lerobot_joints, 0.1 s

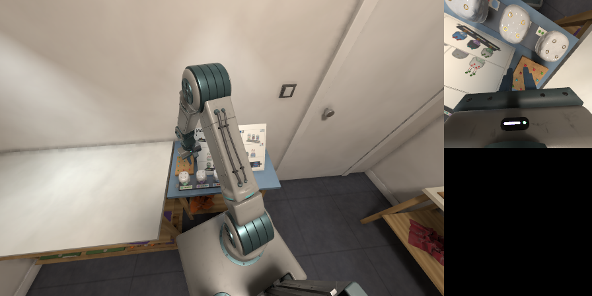R joints 2 35 9 115 -10 31 4, 512 44 139, -1 0 -100, -18 98 0, 22. Torso joints 587. Camera -7 116 816, 59 -29 -75, -44 -90 0
{"j1.pos": 1.6, "j2.pos": 35.3, "j3.pos": 8.7, "j4.pos": 115.3, "j5.pos": -9.9, "j6.pos": 30.6, "j7.pos": 3.9, "grip.pos": 20, "t1.pos": 587.4}

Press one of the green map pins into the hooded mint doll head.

{"j1.pos": -2.2, "j2.pos": 38.2, "j3.pos": 6.2, "j4.pos": 110.9, "j5.pos": -7.2, "j6.pos": 31.6, "j7.pos": 12.0, "grip.pos": 20, "t1.pos": 587.4}
